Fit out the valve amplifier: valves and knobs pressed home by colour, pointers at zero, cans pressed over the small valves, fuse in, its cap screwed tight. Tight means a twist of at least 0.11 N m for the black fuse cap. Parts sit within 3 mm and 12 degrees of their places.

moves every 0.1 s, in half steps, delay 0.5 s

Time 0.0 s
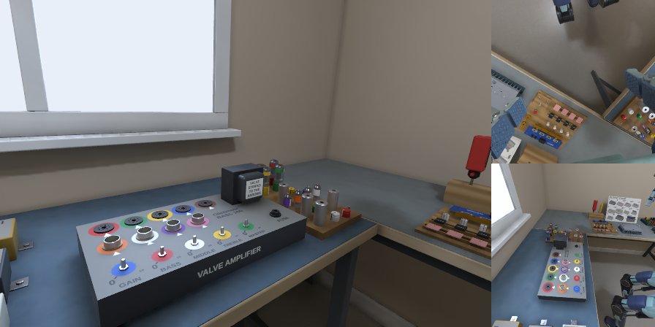C514 R603478309500600500400500504138e565384234

hold
B502499503
B507495512
B515491525
B523486537
B530482548
B535479557
B540477565
B543476570
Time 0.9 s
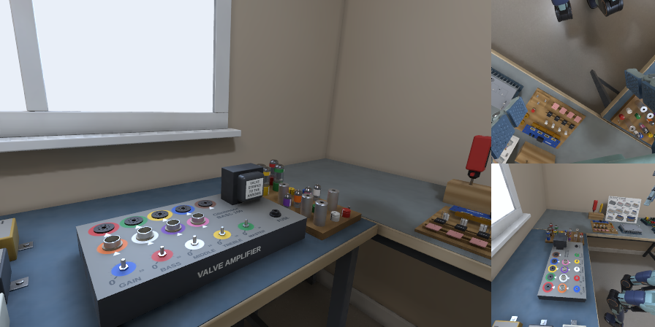C514 R602478312501600500400501502138e565384235

B545475574
B547474577
B547474575
B545475572
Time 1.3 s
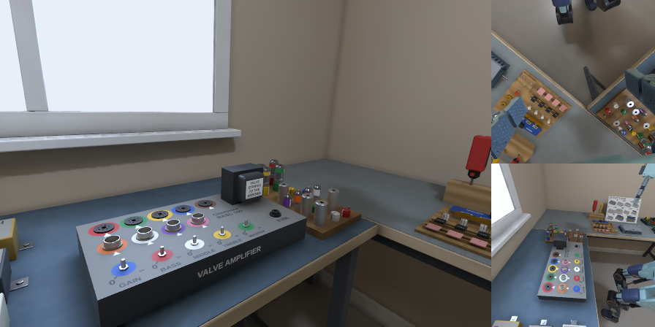C514 R597478330501600500401501486138e572384247

B542476569
B537479561
B532481553
B526485542
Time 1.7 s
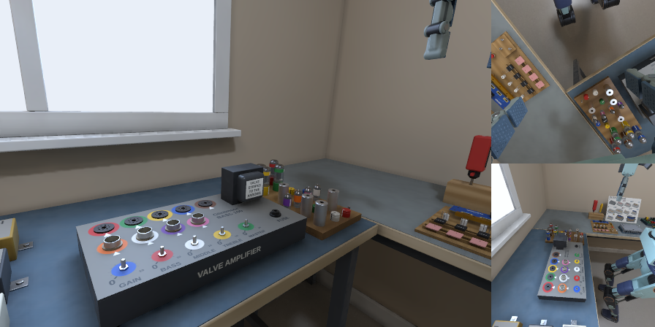C514 R583479358501600500408501462138e580384274

B519489531
B512493520
B505497509
hold
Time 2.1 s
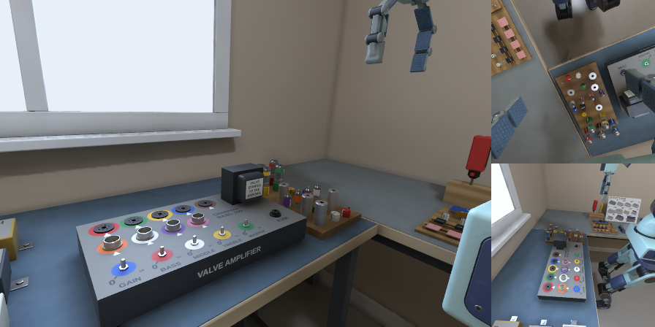C514 R570479375501600500416501446138e582384289

hold
hold
hold
R494510516500500500460
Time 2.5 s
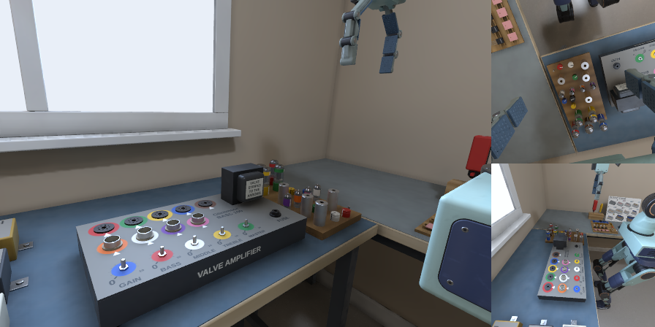C514 R562479382501600500421500439138e581384300

R485520532500502500460
R474534557500508500460
R467546575500514500460
R461552586500522500460
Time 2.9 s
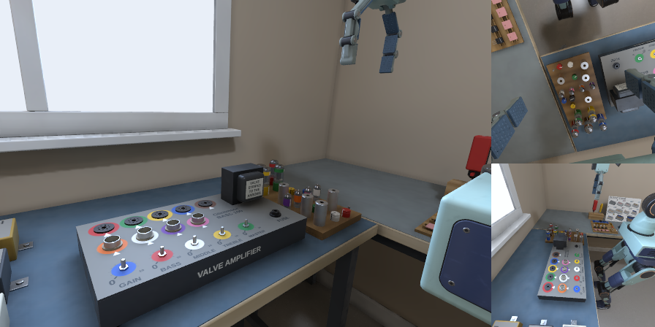C514 R562478382500600500420500439138e581384300

R457556594501528502460
R456558597501528502461
R458558596503530501500
R456558597503530501500
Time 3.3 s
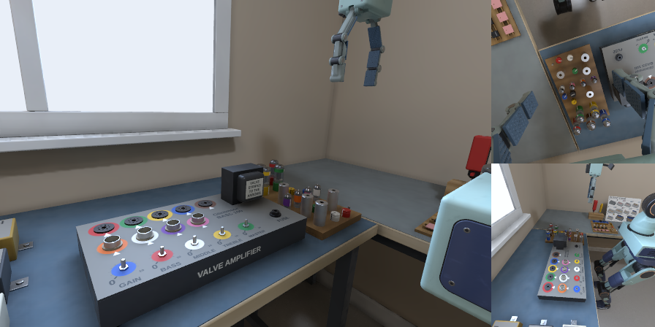C514 R558484391501600500418501443105e578384308

R458558596503530501500
R458558596503530501500
R458560596503530501500
R459562593503530501500
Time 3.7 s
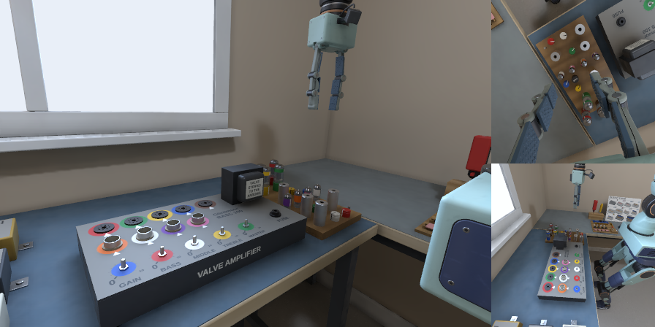C514 R549496411500600499408500460047e569389331

R460564591503528501500
R462570585501524502500
R466576578501520502500
R478568555503512501500
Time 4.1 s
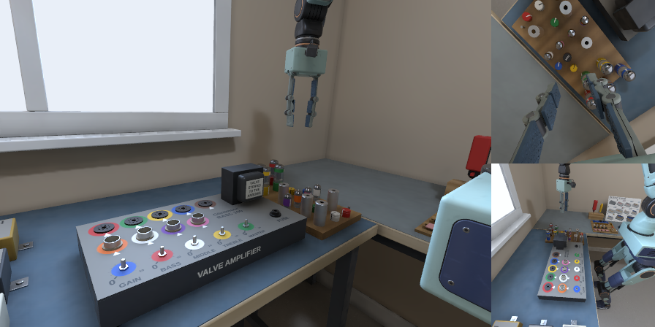C514 R540509432501600499402500482044e560402352

R485556532503506501500
R494538516
R498522505
R500508500
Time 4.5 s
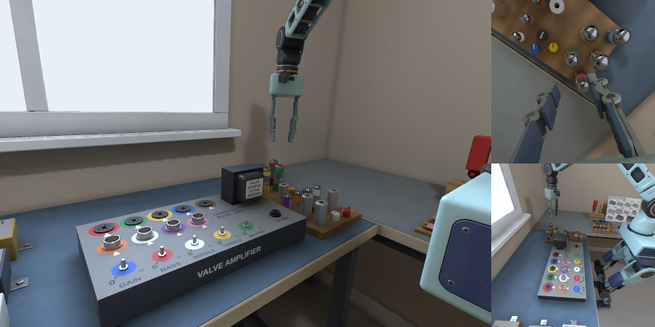C514 R532524452500600498400500501044e552421370

hold
hold
R501518506502500499500
R501536508
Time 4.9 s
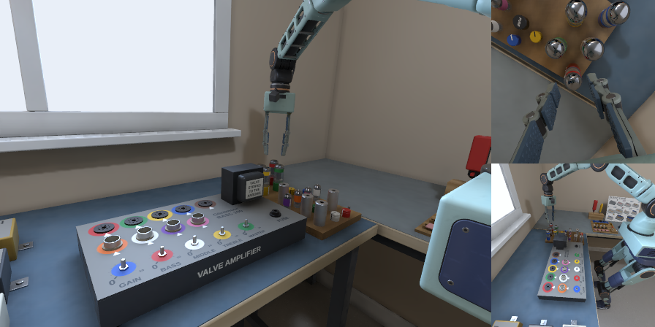C514 R529535458500600499400500505044e549435378

R502548506
R501548502
R500542500
R500532500
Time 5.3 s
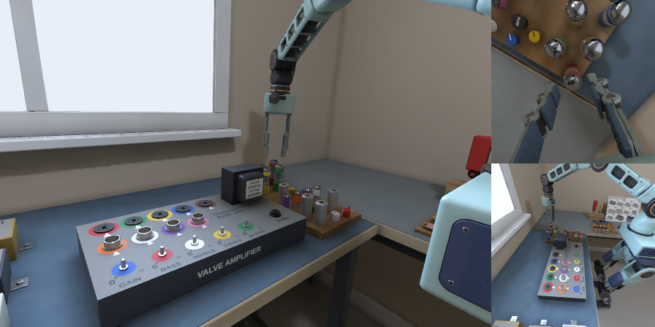C514 R529536458500600500400500505044e549436379

R500518500
R500510500500500500474
R500506500
hold
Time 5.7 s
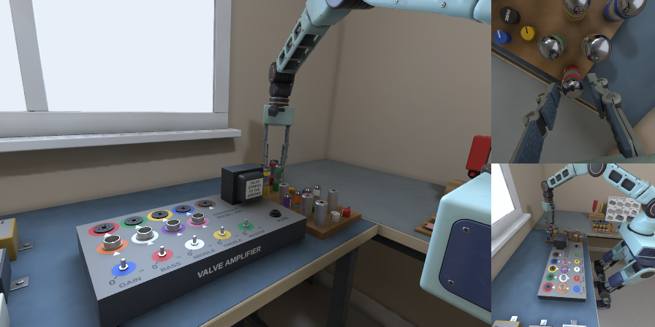C514 R529547459500600500400500505044e549442381

hold
hold
hold
R500496500
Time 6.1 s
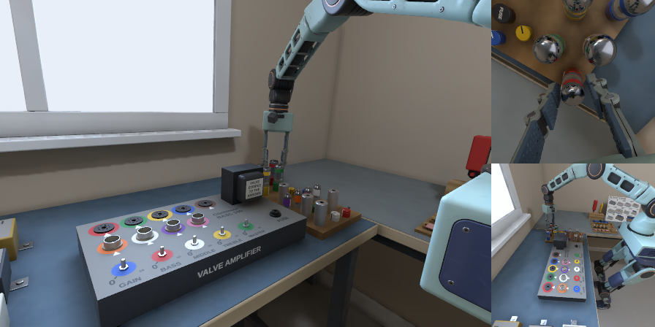C514 R529549459500600500400500505037e549443381

R500484500
R500466500
R499440498
R499416498
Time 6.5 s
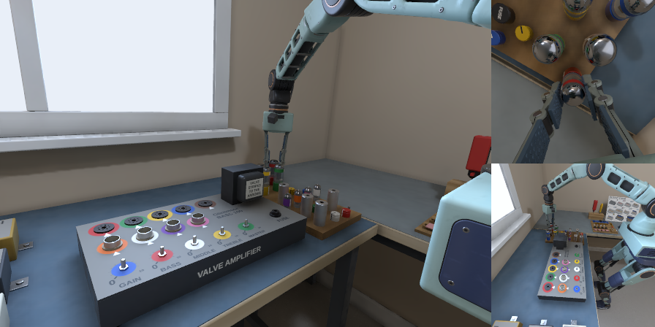C514 R529549459500600500400500505030e549443382

R498392494
R489384485
R466396460
R441420434
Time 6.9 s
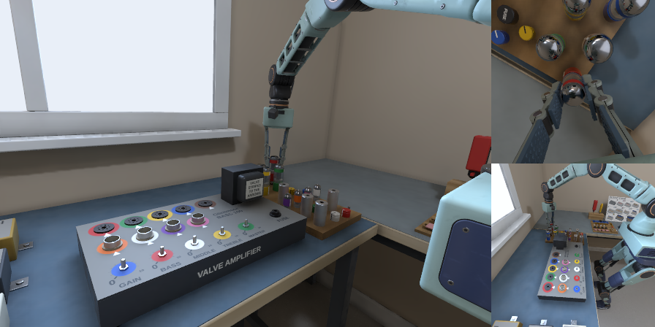C514 R529544459500600500400500505030e549441381

R427452414499502498500
R421478405499504498500
R417492403498504501500
R416498405498504501500
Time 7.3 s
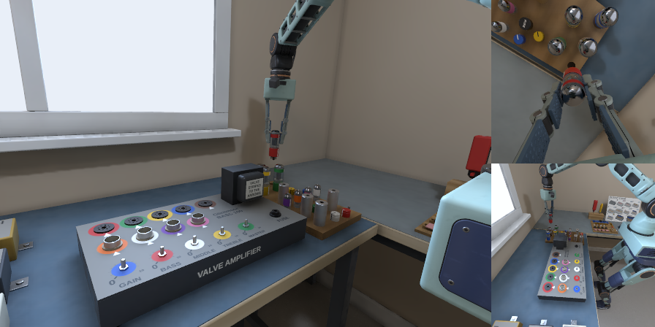C514 R526519455500600501400500505030e549426373

R415500401498504501500
R417500403
R417500401498504501500
R417500403
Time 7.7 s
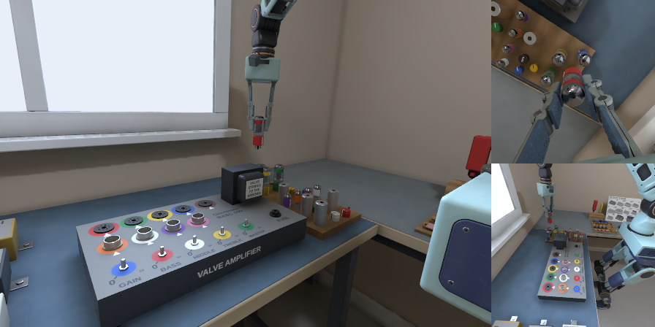C514 R511512438500600501400500507030e544416362

R416500403500504500500
R418500404
R417500403498504501500
R417500403
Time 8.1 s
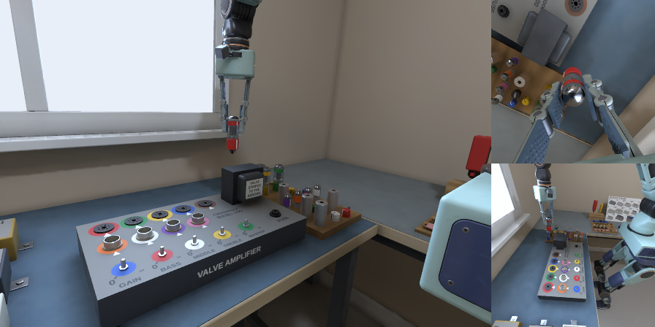C514 R493512417500600501400500510030e538409349

R417500403497504499500
R417502401
R417508403500502500500
R421518405501504502500
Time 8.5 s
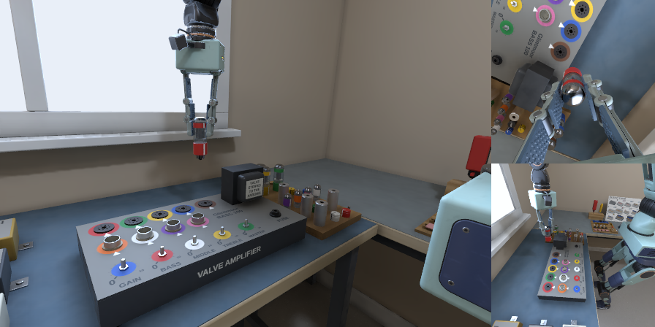C514 R474512395500600501401500513030e531407339

R428542413
R436564427
R459576454
R482572479
